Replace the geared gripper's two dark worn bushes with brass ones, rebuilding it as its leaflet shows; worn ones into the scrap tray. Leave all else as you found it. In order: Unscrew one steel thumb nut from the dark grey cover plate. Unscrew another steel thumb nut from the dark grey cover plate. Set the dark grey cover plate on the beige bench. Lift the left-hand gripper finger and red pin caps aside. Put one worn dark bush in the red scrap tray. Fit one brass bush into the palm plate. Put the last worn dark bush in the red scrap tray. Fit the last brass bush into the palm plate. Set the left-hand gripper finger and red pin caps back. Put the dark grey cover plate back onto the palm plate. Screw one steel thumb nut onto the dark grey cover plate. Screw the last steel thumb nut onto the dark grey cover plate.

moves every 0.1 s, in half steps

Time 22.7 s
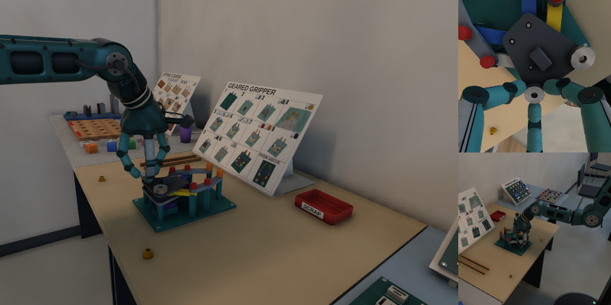C518 R459561386502600501445502417026t500479652i519511652m482510653e403498323

R498500499500496500500t500504501i496498500m504498500
R500500500500496500500t500501500i499500500m501500500
R500500500500488500500t500506497i493496496m508496496
R500500500499458502500t500512494i486492492m515492492
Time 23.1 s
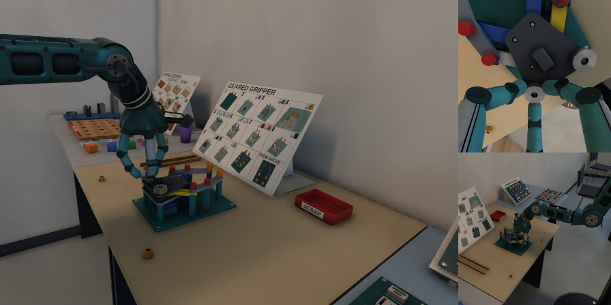C518 R459561386502600501452502412023t500480653i517510652m484509652e403498323

R501500498497426501500t500515492i481489489m519489489
R501500498498406499500
R501500498498396499500m517490490
R500498500500392500500
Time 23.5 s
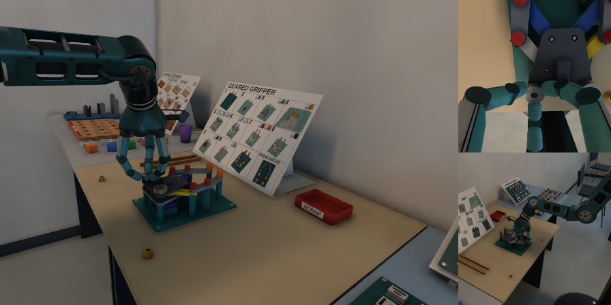C518 R459561386502600500519500402021t500481652i516509652m485509652e409496326

R500498500500390500500i483490490
R500498500500390500500
R500498500498390499500
R500498500497392501500
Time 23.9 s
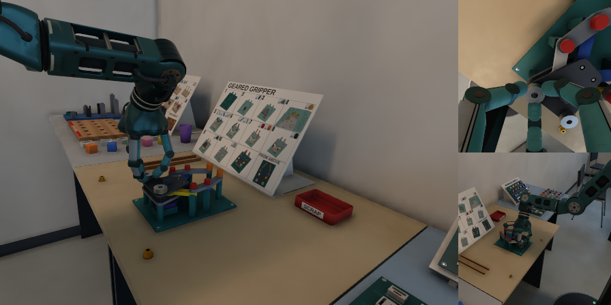C518 R459561386502600501584499445021t500481652i517510652m485509652e421490334

R500498500497392501500
R500498500498392499500
R500498500498390499500
R500498500497392498500
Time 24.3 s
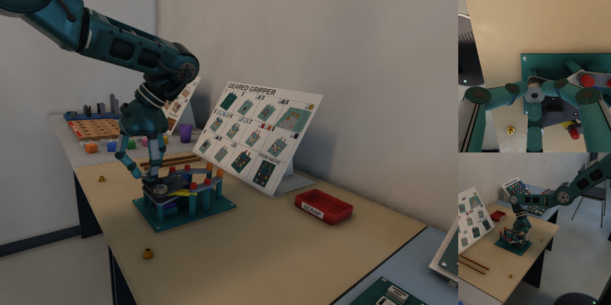C518 R459561386502600502598498521021t500481651i517510652m485509652e430480345

R497498501497392498500
R497498501497392501500
R498498499497390501500
R498498499498390499500
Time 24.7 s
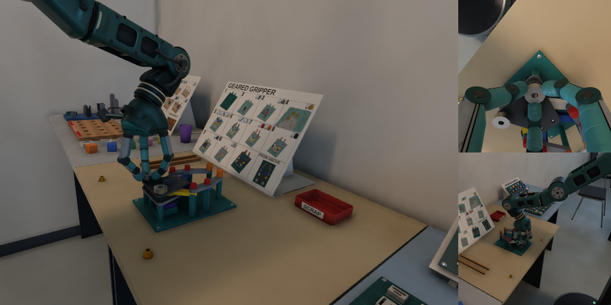C518 R459561386501600501553498585021t500481651i517510652m484509652e430473355

R497498501499392497500
R497498501498392496500
R498500499497392498500
R498500499498392499500
